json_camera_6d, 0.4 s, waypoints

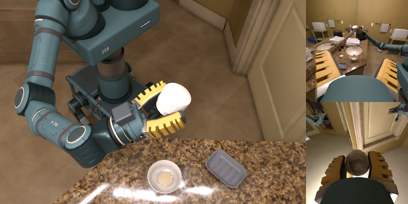R 38 4 546, 89 -44 -12, -32 -78 54, 49. L 301 -367 770, -55 72 -42, -83 -40 39, 87. Camera 890, 2 -57 -82
{"right": {"position": [0.038, 0.004, 0.546], "rotation": [0.333, 0.447, 0.831, -0.315, -0.777, 0.544], "gripper": 0.049}, "left": {"position": [0.301, -0.367, 0.770], "rotation": [-0.111, -0.567, -0.816, -0.827, -0.403, 0.392], "gripper": 0.087}}

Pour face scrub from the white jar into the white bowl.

{"right": {"position": [0.034, 0.138, 0.734], "rotation": [0.340, 0.435, 0.834, -0.311, -0.785, 0.536], "gripper": 0.040}, "left": {"position": [0.301, -0.366, 0.770], "rotation": [-0.112, -0.566, -0.817, -0.827, -0.403, 0.392], "gripper": 0.087}}
